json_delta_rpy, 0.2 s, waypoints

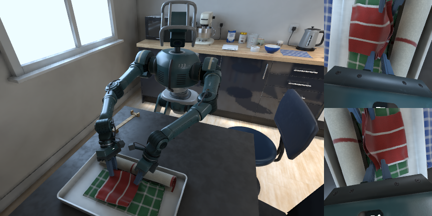R 693 -69 38, 33 30 -89, 94 1 35, 18. L 689 54 39, 33 -31 -89, -94 -1 -35, 20. Base. Camera 1099 323 705, -78 -31 -54, -37 93 0

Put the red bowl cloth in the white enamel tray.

{"right": {"position": {"x": -3.8, "y": -6.0, "z": 15.0}, "grip": 0.40}, "left": {"position": {"x": -4.0, "y": 6.1, "z": 16.0}, "rotation": {"roll": 0.1, "pitch": -0.1, "yaw": 0.0}, "grip": 0.40}}
